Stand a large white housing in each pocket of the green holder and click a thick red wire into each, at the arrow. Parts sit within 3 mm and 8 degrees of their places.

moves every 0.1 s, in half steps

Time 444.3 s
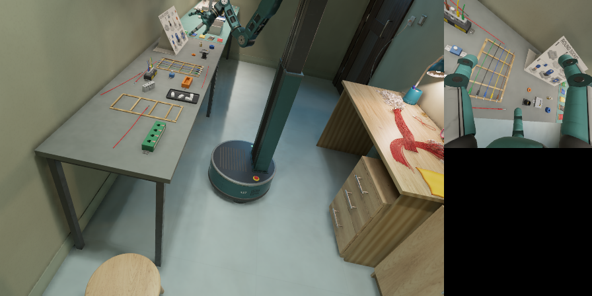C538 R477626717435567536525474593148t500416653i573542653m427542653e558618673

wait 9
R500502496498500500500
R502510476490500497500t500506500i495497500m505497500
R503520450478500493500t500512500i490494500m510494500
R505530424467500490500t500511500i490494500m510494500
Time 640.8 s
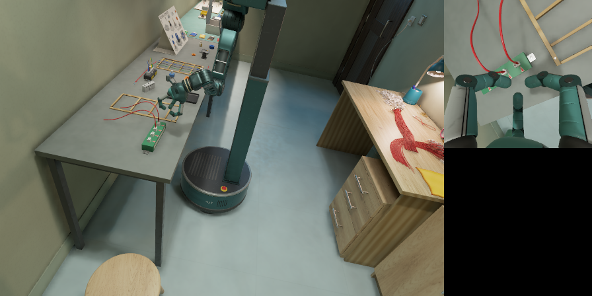C538 R464669524459591502587538531027t500479636i519511636m481511636e519660582

R485388517483516491500
R483390519481518491500
R476404525475524488500
R472424532467530488500
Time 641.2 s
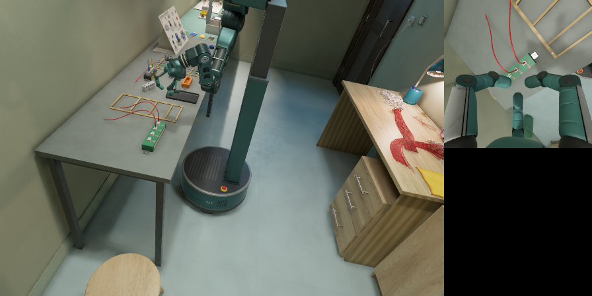C538 R460648527465593493592536514026t500479636i519511636m481511636e511653572

R470472536463532488500
R470522536463532488500
R474570530469528490500
R478596525474522492500
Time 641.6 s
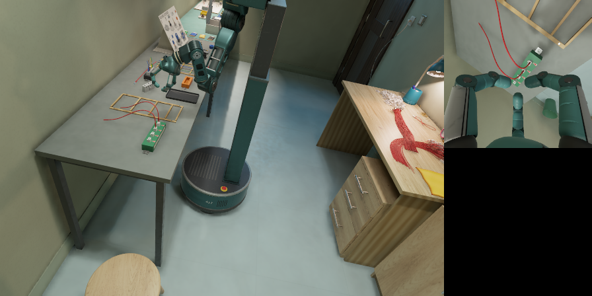C538 R453654535470592474595526481026t500479636i519511636m481511636e507656579

R487588517480516495500
R491564511488510497500
R496534506494504500500
R498512502
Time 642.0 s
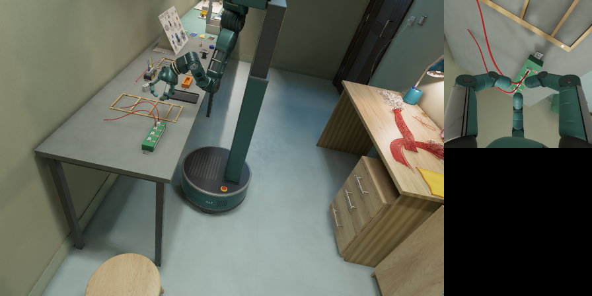C538 R452665537470590468594522473026t500479636i519511636m481511636e512662591

R500500500500500500500
hold
hold
B502500505
B503500511
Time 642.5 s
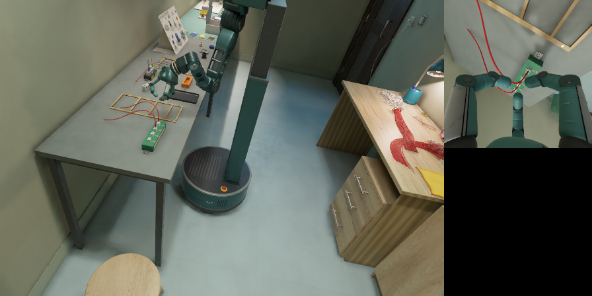C538 R452665537470590468594522473026t500479636i519511636m481511636e512662591

B503500511
hold
hold
hold
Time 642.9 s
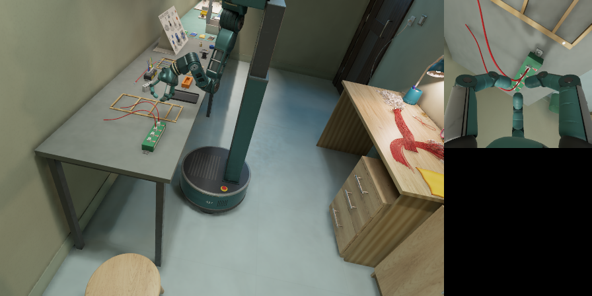C538 R453665535471590467594522476026t500479636i519511636m481511636e511662591

R486504523498510498500
R469510550494522496500
R453516579492532495500
R444520597492538495500
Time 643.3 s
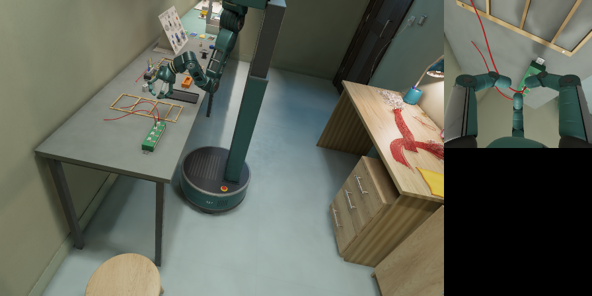C538 R447667544468589469590519462026t500479636i519511636m481511636e510663595

R443520607492542495500
R449516609492542495500
R455516611494542496500
R459516612494542498500
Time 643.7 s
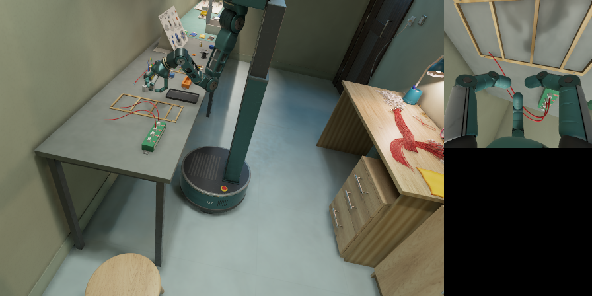C538 R435671568463589474575512435026t500479636i519511636m481511636e509665603

R465514614494542498500
R470512616496542498500
R474512619496542498500
R478514619496542500500
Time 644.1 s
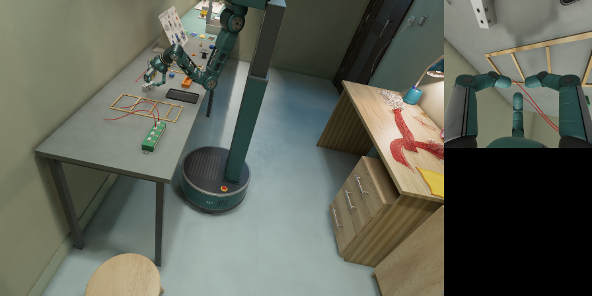C538 R428674594458589482551507414026t500479636i519511636m481511636e509666610

R484512617496542500500
R490510620496542500500
R496510620496542500500
R498512620496542498500
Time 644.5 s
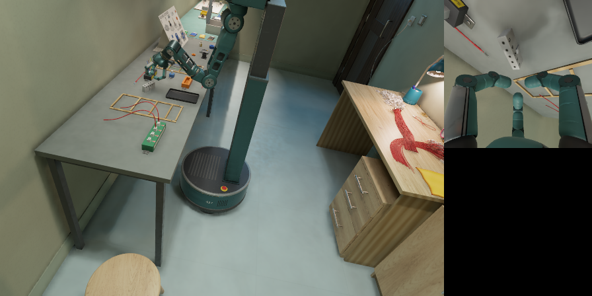C538 R426677620454588492522503403026t500479636i519511636m481511636e508666615

R504512621496544498500
R510510619496542500500
R516508617498542500500
R518508617498542500500
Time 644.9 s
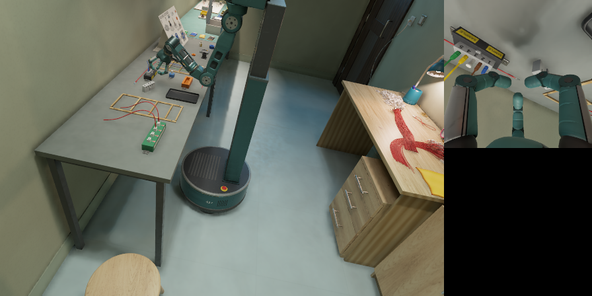C538 R428679647454589504490499400026t500479636i519511636m481511636e506666621

R524510618496542498500
R528510618496542498500
R535510614496540498500
R539510613496540498500
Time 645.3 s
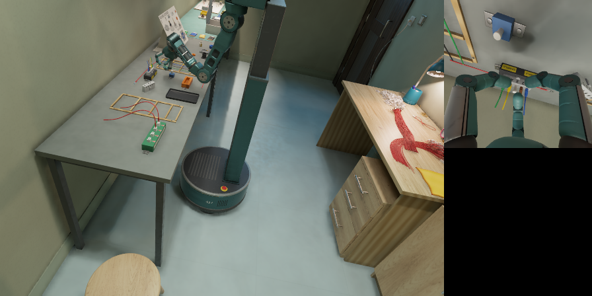C538 R434681673458590514460496408026t500479636i519511636m481511636e503664628

R543508611496540498500
R547508611496540498500
R553510608496540498500
R557510604494540498500
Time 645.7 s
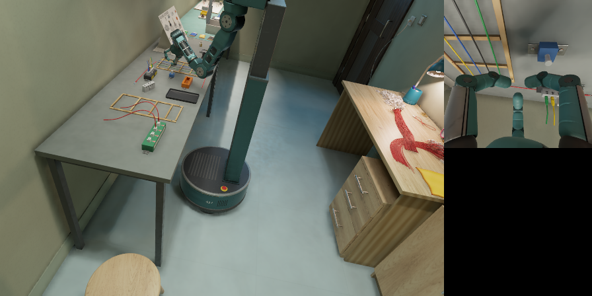C538 R445683697464591522435493424026t500479636i519511636m481511636e501662638

R562508602494538496500
R566508600494538496500
R572510597492540495500
R576512593490538493500
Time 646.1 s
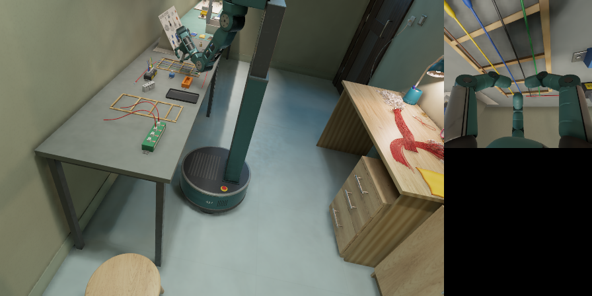C538 R458685717473593526418491444026t500479636i519511636m481511636e500657650

R583512587488538493500
R587512582486538493500
R593512574485538491500
R600512565481538489500
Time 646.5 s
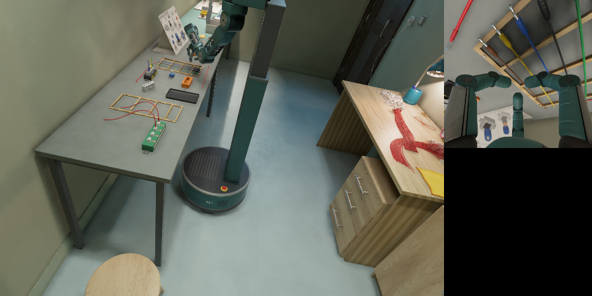C538 R476688736484596522405491470026t500479636i519511636m481511636e502649665

R607512553475538488500
R607512543473536488500
R590510530477530488500
R565508520483522491500
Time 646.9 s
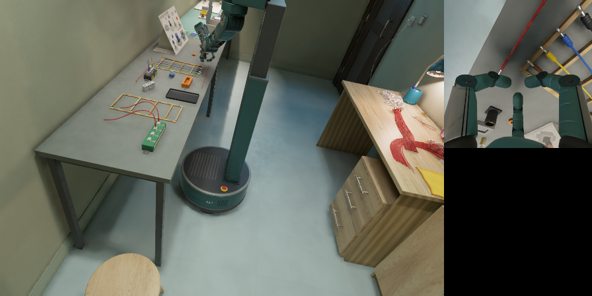C538 R502691747497600504400497501026t500479636i519511636m481511636e507636682

R533504510490510495500
hold
R500500498500500498500
hold
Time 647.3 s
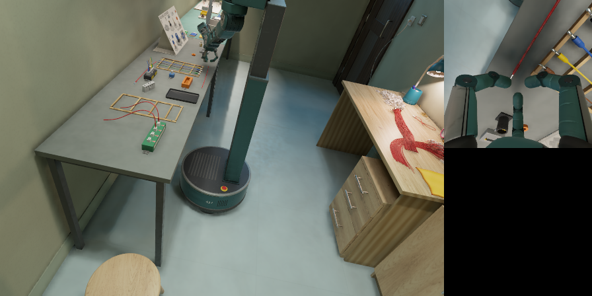C538 R506692748500600500400500506026t500479636i519511636m481511636e508632686

hold
R500512498500496500500t500501500i499499500m501499500
R502524494500492500500t500502499i498499499m502499499
R505536490500488500500t500502500i498499500m501499500
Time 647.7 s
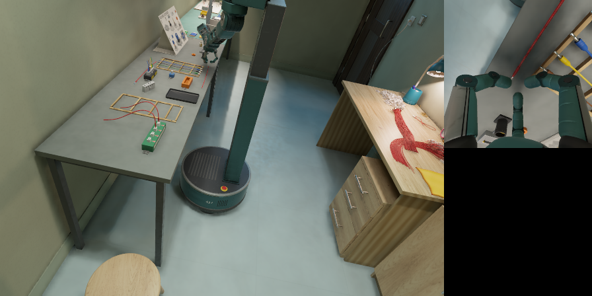C538 R506694747500600500400500503025t500479636i518510636m482510636e508633685

R505542488500488500500t500501500i499499500
R503536492500492500500t500502499i496498498m503498498
R500526496500496500500t500499500i499500500m500500501
R500516500t500501499i498499499m502499499
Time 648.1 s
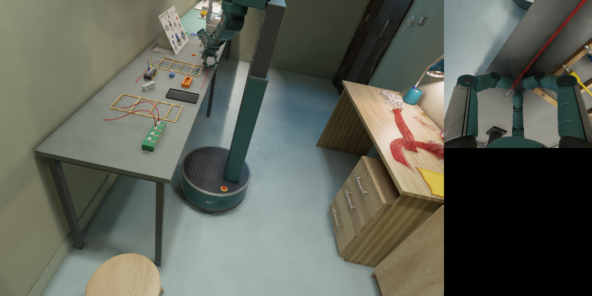C538 R507701746500600500400500497020t500481635i515509635m484510635e508636683

R500512500t500500501i501501501m500500501
R500506500t500501500i499499500m501499500
Rt500503499i496498498m504498498
Rt500504498i494497497m505497497
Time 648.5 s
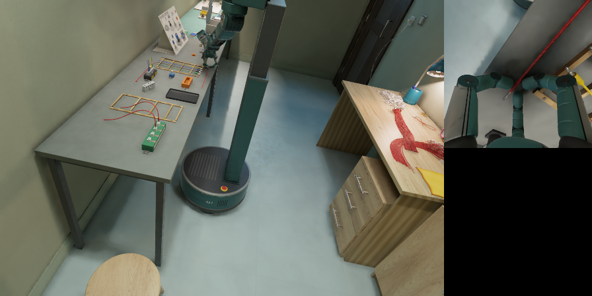C538 R507703746500600500400500496018t500482635i514508635m485509635e508636683

R500502500
Rt500503500i497498499m503498499
Rt500502500i498499500m502499500
hold
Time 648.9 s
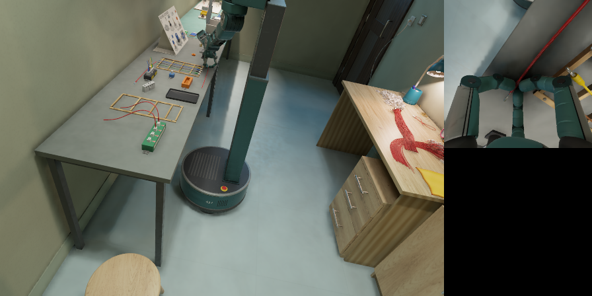C538 R507704746500600500400500497008t500486634i510506633m489506633e508636683

Rt500501501i499499501m501500501
Ri499499500
R500496500
R498492500t500502500i498499499m501499500
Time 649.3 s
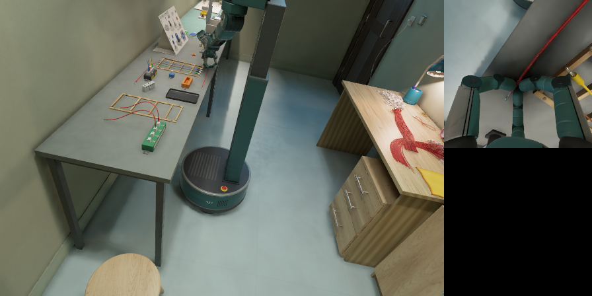C538 R507703746500600500400500497007t500486635i510505634m490506634e508636683

hold
R498504500
Rt500501500i499500500m501500500
R500502500t500496501i504502501m496502501
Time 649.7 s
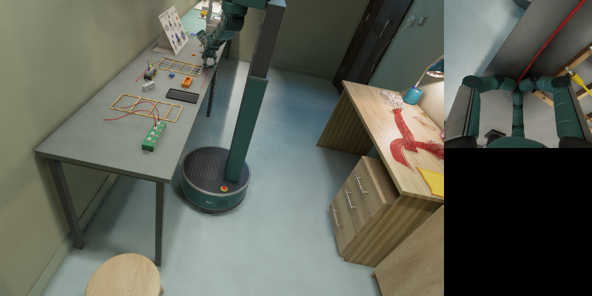C538 R507703746500600500400500497007t500487635i509505635m490506634e508636683

Rt500493501i508505501m492504502
Rt500492501i509505501m492505502
Rt500493501
Ri503502501
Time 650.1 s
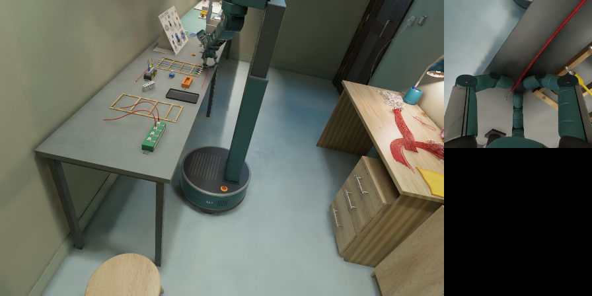C538 R507703746500600500400500497024t500479636i517510636m483510636e508636683

Rt500497501i502501501m498501501
Rm498501501
Rm498501501
Rm498501501
R500496500t500500501
R500490500
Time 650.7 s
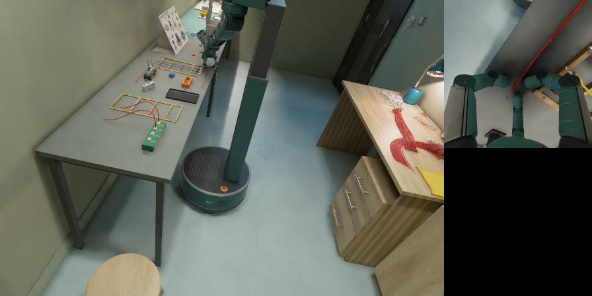C538 R507703746500600500400500496027t500477636i518511636m481511636e508636683

R498480504t500501500
R495472508t500502500m501500500
R495464514
R495464516i499500500
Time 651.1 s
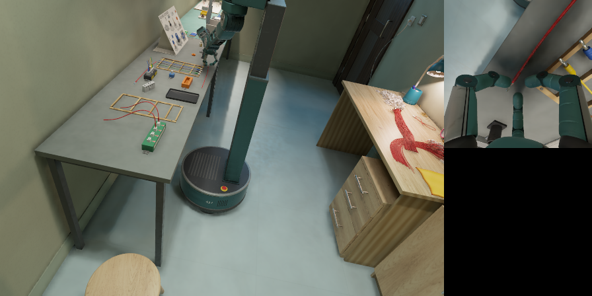C538 R506698747500600500400500496027t500478637i519511637m481511637e508634684

R495470512
R497478510
R498486506
hold
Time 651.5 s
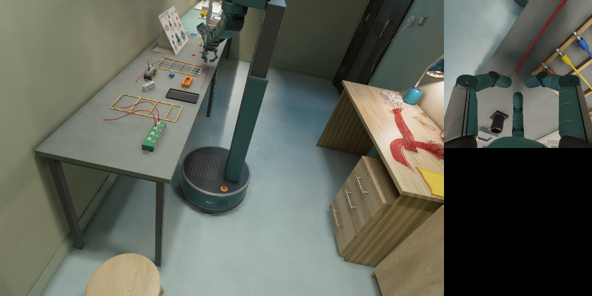C538 R505692750500600500400500497026t500479637i518511637m481511637e507631686

hold
hold
R502512494t500501500i499500500m501499500
R505526488t500502500i498499500m503498500
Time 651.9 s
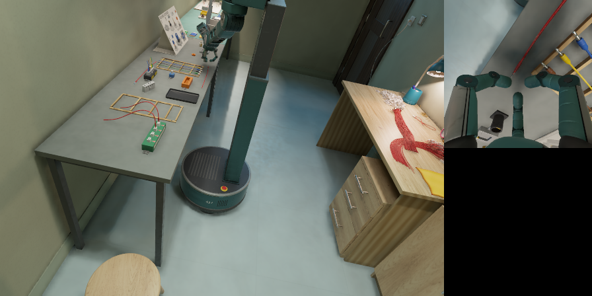C538 R506693749500600500400500497026t500479637i518511637m481511637e507632686

R505536482t500502498i497498498m503498498
R505540480502502500500t500502500i498499500m502499500
R505536484t500502499i498499499m502499499
R503528492t500500501i500500501m500500501
